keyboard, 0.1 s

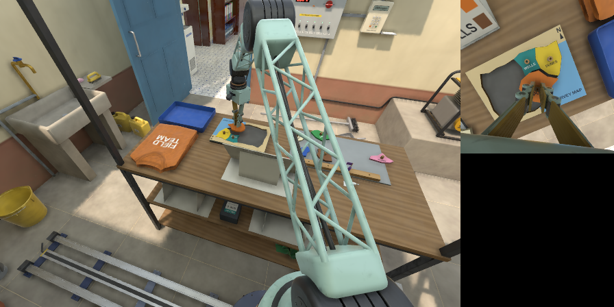R 46 740 1001, 1 100 -1, -61 2 79, 14. Base. Camera 825, 0 71 70, 100 0 0

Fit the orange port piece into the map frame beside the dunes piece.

> a1 x14
